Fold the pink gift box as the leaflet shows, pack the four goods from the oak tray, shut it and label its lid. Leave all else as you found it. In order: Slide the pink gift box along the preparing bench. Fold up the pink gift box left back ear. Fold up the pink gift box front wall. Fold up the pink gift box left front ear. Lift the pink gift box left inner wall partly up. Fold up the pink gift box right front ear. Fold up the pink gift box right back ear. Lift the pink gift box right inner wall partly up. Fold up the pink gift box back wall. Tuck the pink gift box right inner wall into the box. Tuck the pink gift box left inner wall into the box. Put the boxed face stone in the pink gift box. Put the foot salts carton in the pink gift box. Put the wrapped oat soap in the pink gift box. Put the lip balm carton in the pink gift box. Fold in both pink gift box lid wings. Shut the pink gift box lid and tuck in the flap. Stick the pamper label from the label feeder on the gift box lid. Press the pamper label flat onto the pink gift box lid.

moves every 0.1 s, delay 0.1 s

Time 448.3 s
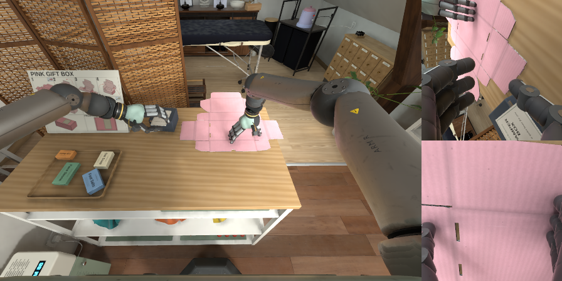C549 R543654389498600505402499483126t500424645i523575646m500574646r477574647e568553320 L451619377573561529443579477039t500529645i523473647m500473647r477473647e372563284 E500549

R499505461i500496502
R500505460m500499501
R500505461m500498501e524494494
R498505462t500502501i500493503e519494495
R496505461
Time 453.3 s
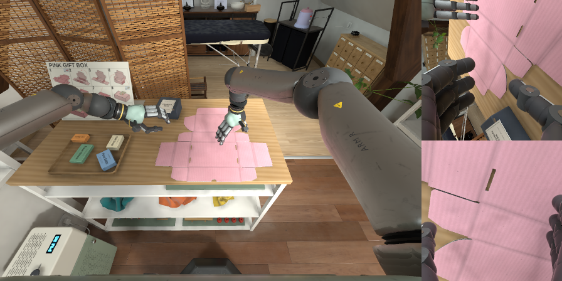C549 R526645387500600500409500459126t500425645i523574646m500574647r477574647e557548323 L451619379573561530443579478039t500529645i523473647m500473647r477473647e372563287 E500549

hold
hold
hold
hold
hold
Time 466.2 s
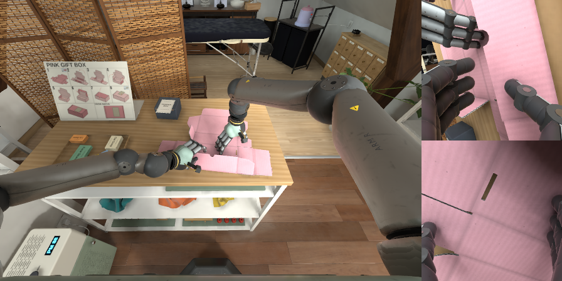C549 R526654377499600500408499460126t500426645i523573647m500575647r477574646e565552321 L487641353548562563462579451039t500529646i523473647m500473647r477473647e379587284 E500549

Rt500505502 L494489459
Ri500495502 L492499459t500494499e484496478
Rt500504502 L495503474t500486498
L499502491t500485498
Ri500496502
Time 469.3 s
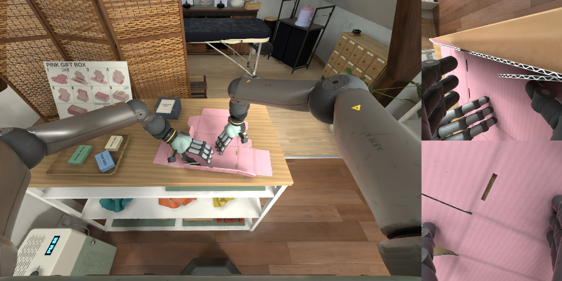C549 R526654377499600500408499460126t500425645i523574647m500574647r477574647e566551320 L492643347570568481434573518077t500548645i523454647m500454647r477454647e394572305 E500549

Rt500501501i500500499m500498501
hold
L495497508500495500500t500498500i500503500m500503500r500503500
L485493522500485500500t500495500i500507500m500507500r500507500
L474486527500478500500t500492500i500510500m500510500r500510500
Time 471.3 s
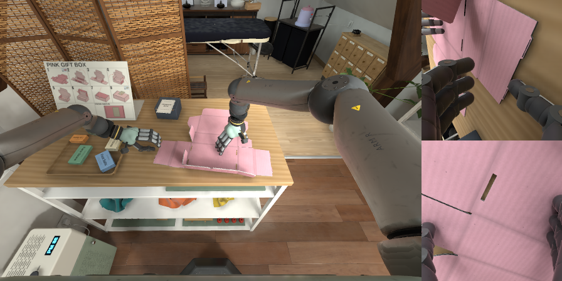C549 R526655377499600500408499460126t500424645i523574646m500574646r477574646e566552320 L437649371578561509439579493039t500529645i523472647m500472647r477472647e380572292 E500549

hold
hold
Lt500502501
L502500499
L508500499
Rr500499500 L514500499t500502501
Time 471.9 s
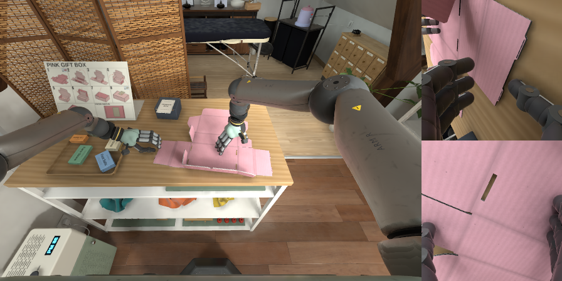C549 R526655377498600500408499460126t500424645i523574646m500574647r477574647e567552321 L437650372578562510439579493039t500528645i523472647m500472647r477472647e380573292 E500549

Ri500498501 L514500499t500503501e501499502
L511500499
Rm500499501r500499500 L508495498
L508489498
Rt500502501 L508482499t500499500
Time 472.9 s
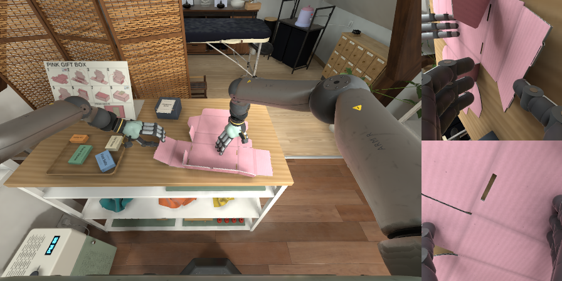C549 R526654377498600500409499460126t500424645i523574646m500574647r477574646e567551321 L445636371577563510438578492044t500534646i523472647m500472647r477472647e377567290 E500549

Rm500499500 L534464496t500494499
L538468496t500495499
L541476495
L543482495
L544489494e510499512
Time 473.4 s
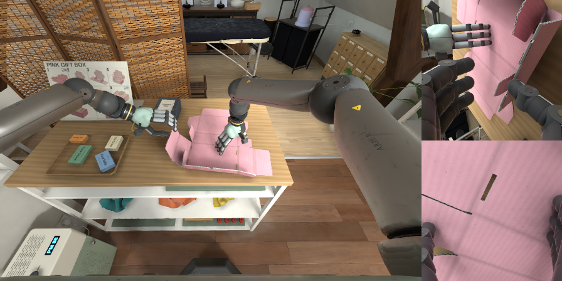C549 R526654377499600500409499460126t500424645i523574646m500574647r477574646e567552321 L462618368578562510438578492037t500527644i523472647m500472647r477472647e377564291 E500549

L541495494t500501500e511502511
L538501495e513506512
Ri500497501 L529504496
L500500500t500502501
L470495504t500503501
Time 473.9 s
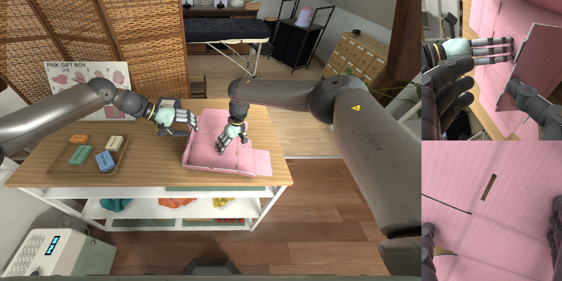C549 R526655377499600500409499460126t500424645i523574646m500574646r477574646e566552320 L483617365578562509439579492037t500527644i523472647m500472647r477472647e381566296 E500549

Rt500502502i500497502 L453496506
L450501507t500502500
L454505506t500502500
L461508505t500501500
Rt500502500 L469508505
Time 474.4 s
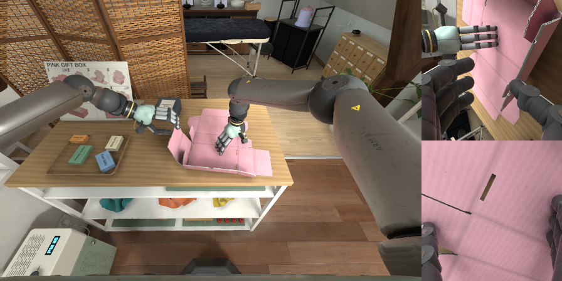C549 R526654377499600500409499460126t500424646i523574647m500573647r477574647e566552321 L459617369578561510439579493040t500530645i523472647m500472647r477472647e376563290 E500549

L477506504t500499500
L488503502
Rt500502500
hold
hold
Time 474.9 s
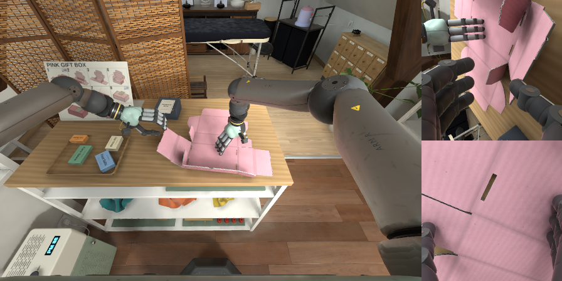C549 R526655377499600500409499460126t500424645i523574647m500574647r477574646e566552320 L450619370578562510439579493040t500529645i523472647m500472647r477472647e375563289 E500549

Ri500497501r500500501
hold
Ri500497500
Rr500499500
L502500500
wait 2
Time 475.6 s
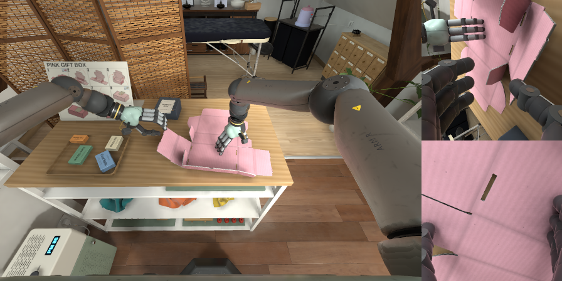C549 R526655377498600500409499460126t500424644i523574646m500574646r477574647e567552321 L450619370578562510439579493040t500529645i523472647m500472647r477472647e375563289 E500549

R507490494500500499500t500504501i500495501m500498500r500497500 L506488500501503504500
R512471490500502501500t500507501i500492501m500494500r500494500 L513477499501506509500
R515459483502508506500t500509500i500491500m500492500r500492500 L525480498502508514500e519475522
R515459472503515511500t500510500i500491500m500490500r500491500 L533492495503510518500
R513465467502519515500t500509500i500490500m500490500r500490500 L536498494504512520500
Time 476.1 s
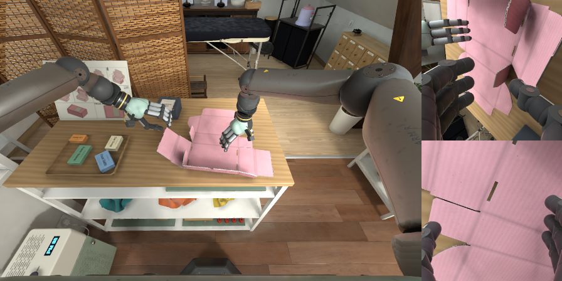C549 R531643371493600502406494467117t500432645i523565647m500567647r477567647e579545317 L457613369569573504427569500039t500529645i523472647m500472647r477472647e379556293 E500549

R510470466502520517500t500508500i500490500m500489500r500489500 L535499496504512520500
R508474466502520517500t500506500i500489500m500489500r500489500 L534500498503512520500e545473532
R506478466502520516500t500506499i500489500m500489500r500489500 L534502497503512520500e550468529
R505482466502520517500t500506499i500495500m500496500r500491500 L535507496503512520500e556466526
R504487466502520517500t500507499i500495500m500496500r500496500 L534514496503511519500e559475523
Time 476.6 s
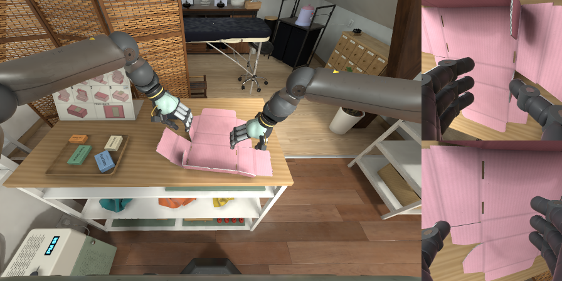C549 R535628354467593514406467503091t500442645i523549647m500551647r477551647e614545300 L475614367538592497410538523039t500529645i523472647m500472647r477472647e399542308 E500549

R502492466502520516500t500508500m500496500r500497500 L532525496504511518500e560488520
R500495466502520517500t500504501i500496500r500497500 L530536496504511518500e564495517
R499497467502519517500t500518500i500488499m500488499r500488499 L526541497503509516500e563503513
R498499466502520517500t500500499i500499500m500499500r500499500 L523543498503508514500
R498505468503520516500t500501499i500503500 L514545498502506509500
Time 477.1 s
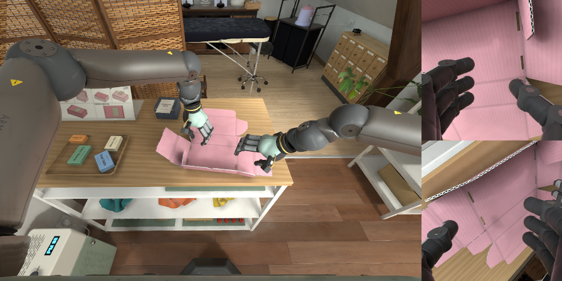C549 R535624337449579534428439533070t500454646i523541646m500542646r477542646e634553277 L490632366506600499409506542039t500529645i523472647m500472647r477472647e430535318 E500549

R498512472503518514500 L505545497501503504500
R499526484501512510500i500503500 L500540498
R499538498500506505500e500516497 L499534499
R501541514e493514513 L499526500
R502537522 L499519500
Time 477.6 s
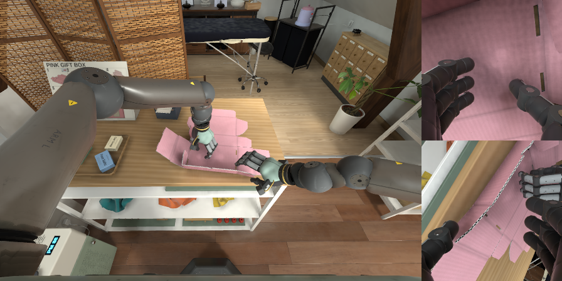C549 R535637330446568548449427546076t500452645i523546647m500546647r477546647e640562263 L493653366500600500411500546039t500529645i523472647m500472647r477472647e443548321 E500549

R501522516 L498512499
Li500499500m500499500
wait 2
Lr500498501
Li500499501
R499499502 Lm500498501
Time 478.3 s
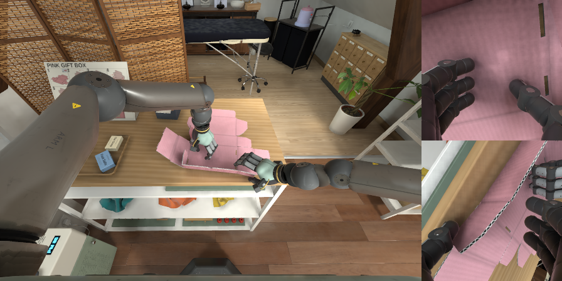C549 R535645336445568549449427545076t500452645i523546647m500546647r477546647e638566269 L493654367500600500411500546039t500529645i523473646m500473646r477473646e443550322 E500549

R498499503
hold
R499500501 Lt500500501i500499502m500498502
hold
Li500498502r500498502
R501500504
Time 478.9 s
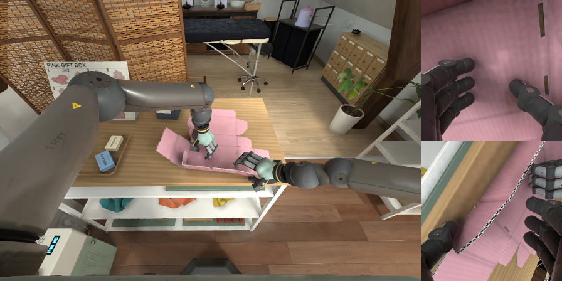C549 R535645337445568549449427545076t500452645i523546647m500546647r477546647e638566270 L493654367500600500411500546039t500529645i523473646m500473646r477473646e443550322 E500549

R503500509 Lt500501500
R503498517500495500500 Lr500497501
R501496523500489500500 Lm500497501
R495494527500484500500
R488493528500482500500 Li500497501
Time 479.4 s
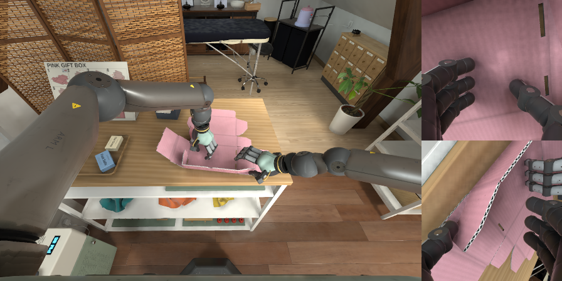C549 R536644345440568542445427540076t500452645i523546647m500546647r477546647e637565272 L493654367501600500411501546039t500529645i523473647m500473647r477473646e443550322 E500549

R481494524500482499500 Lr500496501
R474495519501482499500e479495533
R470497511500483500500e478496531 Lt500501501
R468500504500483500500t500501501e477498529 L499512499
R468502496500483500500 Lm500497501
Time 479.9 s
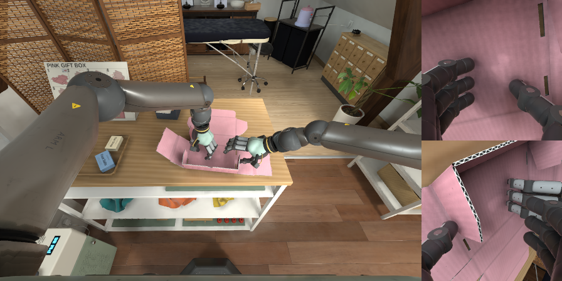C549 R522641353429568519434427517077t500451645i523546647m500546647r477546647e625563291 L493654367501600500411501546039t500529645i523472646m500473646r477473646e443550322 E500549

R471503490500483500500
R475505484500484500500
R480505481500486500500 Li500497502m500496502r500496502
R496501493500497500500t500502500
R514494513500511500500
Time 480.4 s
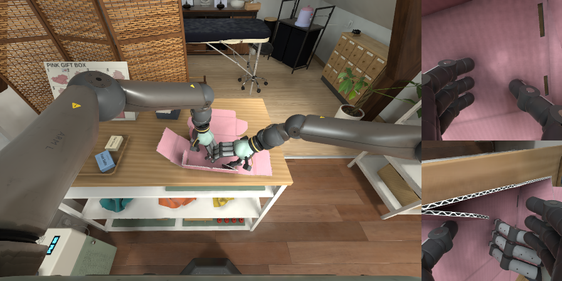C549 R511643346427568501432427500077t500451645i523546647m500546647r477546647e618563298 L493654367501600500411501546039t500529645i523472646m500472646r477473646e443550322 E500549

R529491518500520500500
R538490512500523500500t500501499 Lt500502501i500497501
R537491496499522500500e530496464
R531491482500520500500t500499500e529494461
R518493468500514500500t500499500e524495464 Lt500502501r500495501
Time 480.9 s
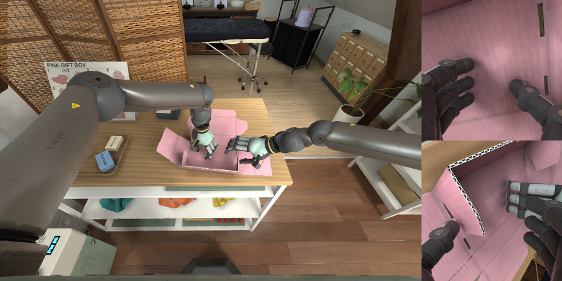C549 R528639350432568527436427525075t500453645i523546647m500546647r477546647e629563285 L493654367501600500411501546039t500529645i523472647m500473647r477473647e443550322 E500549

R503494459
R484496463500502500500
R469496476 Li500496501
R466497493 Lt500503501
R474498508
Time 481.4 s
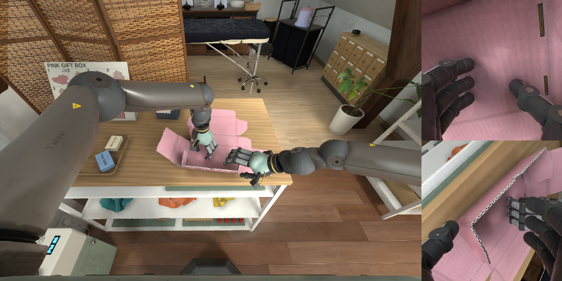C549 R521636334435568534439427531076t500452645i523546647m500546647r477546647e634563279 L493654367501600500411501546039t500529645i523472647m500472647r477472647e443550322 E500549

R485499517 Lm500496501
R494499521 Lm500496501
R499500517
hold
R499500502
